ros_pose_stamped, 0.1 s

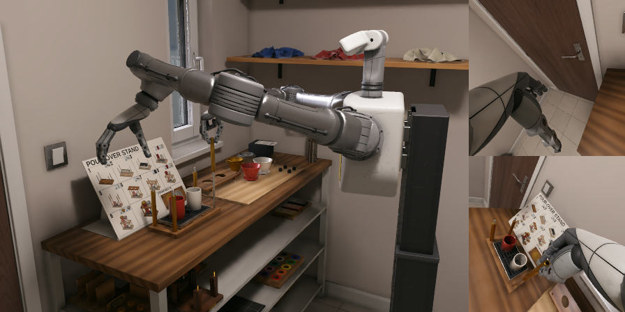R 628 -103 1158, 0 0 -100, 95 31 0, 6, tips 17 39 134, 26 62 136, 7 60 136, -11 47 60. L 676 410 1229, 0 0 -100, -71 -71 0, 104, tips 9 10 133, 25 -112 135, 7 -113 135, -11 -113 131. Base. Camera -7 1433 1564, 32 -91 -27, -94 -33 -1
right_pose: {position: {x: 0.6280, y: -0.1032, z: 1.1579}, orientation: {x: -0.589, y: -0.808, z: -0.002, w: 0.001}}
right_gripper: {position: 0.0059}
right_thumb: {thumb_x: 0.0167, thumb_y: 0.0392, thumb_z: 0.1343}
right_index: {index_x: 0.0259, index_y: 0.0622, index_z: 0.1356}
right_middle: {middle_x: 0.0070, middle_y: 0.0604, middle_z: 0.1356}
right_ring: {ring_x: -0.0108, ring_y: 0.0467, ring_z: 0.0603}
left_pose: {position: {x: 0.6764, y: 0.4095, z: 1.2289}, orientation: {x: 0.924, y: -0.383, z: -0.001, w: 0.002}}
left_gripper: {position: 0.1037}
left_thumb: {thumb_x: 0.0088, thumb_y: 0.0099, thumb_z: 0.1331}
left_index: {index_x: 0.0249, index_y: -0.1125, index_z: 0.1348}
left_middle: {middle_x: 0.0065, middle_y: -0.1126, middle_z: 0.1353}
left_ring: {ring_x: -0.0114, ring_y: -0.1132, ring_z: 0.1313}
base: {forward: 0.0000, left: 0.0000, turn_left: 0.000}

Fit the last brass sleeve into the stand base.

right_pose: {position: {x: 0.6277, y: -0.1033, z: 1.1571}, orientation: {x: -0.589, y: -0.808, z: -0.002, w: 0.001}}
right_gripper: {position: 0.0000}
right_thumb: {thumb_x: 0.0157, thumb_y: 0.0514, thumb_z: 0.1300}
right_index: {index_x: 0.0247, index_y: 0.0563, index_z: 0.1333}
right_middle: {middle_x: 0.0066, middle_y: 0.0537, middle_z: 0.1326}
right_ring: {ring_x: -0.0108, ring_y: 0.0468, ring_z: 0.0603}
left_pose: {position: {x: 0.6764, y: 0.4096, z: 1.2289}, orientation: {x: 0.924, y: -0.383, z: -0.001, w: 0.002}}
base: {forward: 0.0000, left: -0.0001, turn_left: 0.000}
